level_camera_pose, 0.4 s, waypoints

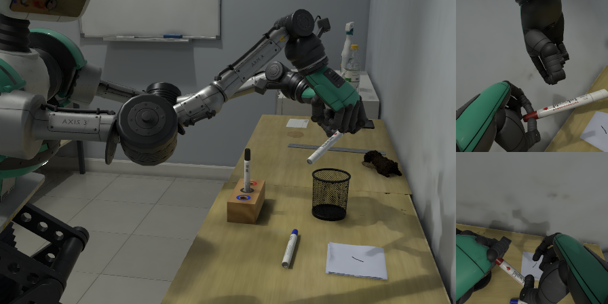R 210 273 980, -2 95 31, 84 19 -51, 15, tips 18 26 106, 18 68 107, 6 44 74, -10 40 66, -22 39 60. L 247 298 1036, 39 81 -43, -59 58 57, 0, tips 16 -35 106, 19 -55 108, 7 -45 63, -10 -42 56, -22 -41 51. Base. Camera 1259, 0 31 95, 100 0 0
R552568495498595531584519449015t500500500i500500500m500500500r500500500l500500500 L562574509539581457441558557000t500500500i500500500m500500500r500500500l500500500 B500500500

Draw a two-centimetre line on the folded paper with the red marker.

R551575499501593537577522441014r500500499l500501499 L562574509539582458441557557000t504478487i504519485l500501500
